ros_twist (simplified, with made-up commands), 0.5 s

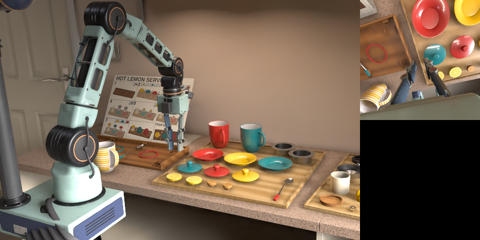R 489 -40 893, -1 0 -100, -1 -100 0, 27. Base. Camera -829 -866 1411, 82 50 -27, 50 -86 -6

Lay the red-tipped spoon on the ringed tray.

twist: {linear: {x: -0.038, y: -0.239, z: -0.002}, angular: {x: 0.01, y: 0.00, z: 0.00}}
gripper: {position: 0.033}
cmd_vel: {linear: {x: 0.000, y: 0.000}, angular: {z: 0.000}}
